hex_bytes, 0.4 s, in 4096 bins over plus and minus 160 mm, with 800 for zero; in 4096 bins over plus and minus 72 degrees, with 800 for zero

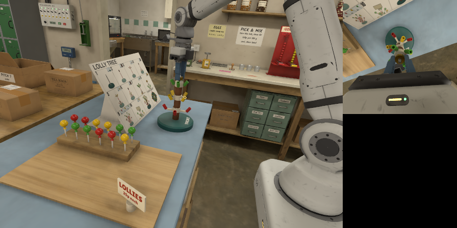R 52 197 812, 0 100 1, 56 -1 83, 26. Base. Camera 421, 3 42 91, 100 -8 0

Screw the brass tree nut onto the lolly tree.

8008008007FE7FF80CA09800800800
